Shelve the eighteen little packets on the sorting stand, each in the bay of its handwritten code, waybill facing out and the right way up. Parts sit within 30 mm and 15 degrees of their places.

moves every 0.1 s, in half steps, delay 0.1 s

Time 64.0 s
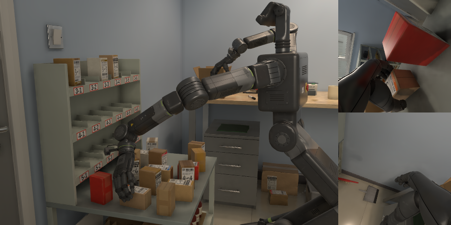C511 R577541719500600500414500551096t515488623i521606624m504606625r487607622l472604602e674474720 L466623509543588482539500592069t515495625i521411625m504411625r488410622l473410609e521537530

hold
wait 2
L500496500t500496500i500505500m500505500r500505500l500505500
Ll500505500
Lt500496500i500505500m500505500r500505500l500503500
Lt500496500i500505500m500505500r500505500l499499499
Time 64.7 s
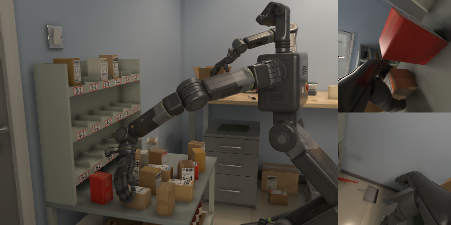C511 R577541719500600500414500551096t515488623i521606624m504606625r487607622l472604602e674474720 L466625509543589482539500592064t515493625i521414625m504414625r488413622l473416610e521538531

Lt500496500i500505500m500505500r500505500l499497498
Lt500496500i500505500m500505500r500505500l499496498
Lt500496500i500505500m500505500r500505500l499492498
Lt500496500i500505500m500505500r500505500
Lt500496500i500505500m500505500r500505500
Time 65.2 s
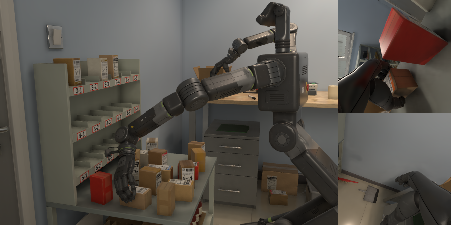C511 R577541719500600500414500551096t515488623i521606624m504606625r487607622l472604602e674474720 L466625509543589482539500592052t515488625i521421625m504421625r488420622l474416611e521538531

Lt500501500i500501500m500502500r500505500
Lt500495500i500502500r500505500
Lt500488498i500504499m500501499r500501500
Lt501483498i500507499m500503499r500502499
Lt500485498
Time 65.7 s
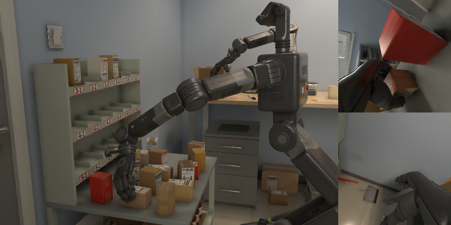C511 R577541719500600500414500551096t515488623i521606624m504606625r487607622l472604602e674474720 L466625509543589482539500592048t516487625i521424626m504424625r488425622l473410609e521538531

L502486499501500502500t500485498i500509499m500506499
L502466499502498506500r500502500
L501450497505496515500
L502444495511494526500t499485498m500504499
L502442493514494535500
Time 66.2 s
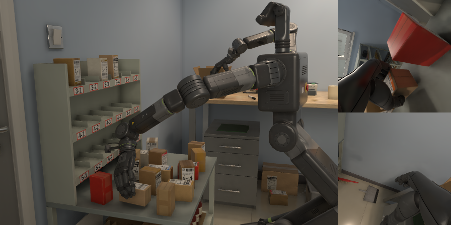C511 R577541719500600500414500551096t515488623i521606624m504606625r487607622l472604602e674474720 L466620509539591484538500592046t516485624i521424625m504424625r488424622l473410609e523533526

L500442494515494539500
L497442497514494540500
L493440498513492538500
L488438502511492538500
L483436506512494540500
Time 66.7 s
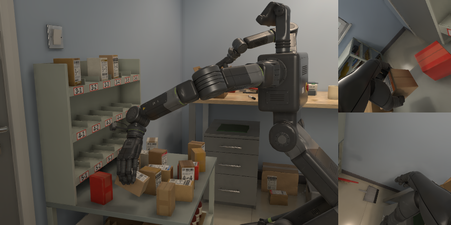C511 R577541719500600500414500551096t515488623i521606624m504606625r487607622l472604602e674474720 L464606508508600496533501594046t515485624i521424625m504424625r487424622l473410609e534524506

L479438512510494541500
L475440515510494541500
L472444518510494541500
L467448520510494541500
L465456521509494539500
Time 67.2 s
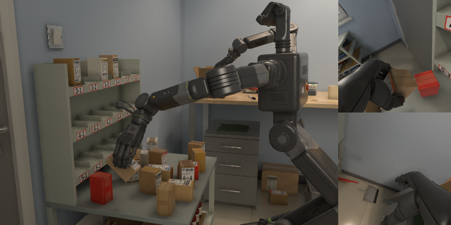C511 R577541719500600500414500551096t515488623i521606624m504606625r487607622l472604602e674474720 L457592511473596505528503596046t515485624i521424625m504424625r487424622l473410609e544523498

L462464524509494539500
L462474526509494539500
L460482526510494541500
L462492524510494541500
L463502521510494541500e480500515
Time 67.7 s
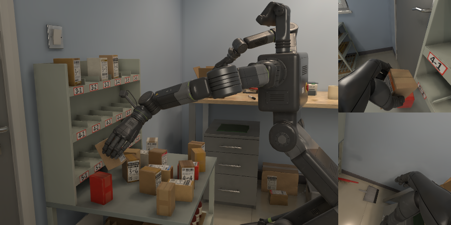C511 R577541719500600500414500551096t515488623i521606624m504606625r487607622l472604602e674474720 L446583516442581510521503598046t515485624i521424625m504424625r487424622l473410609e543523498

L472508516508496535500e481500517
L480506511507498525500
L493506504505498513500
L495506504503500509500e499510503
L495504504501500510500e499522503
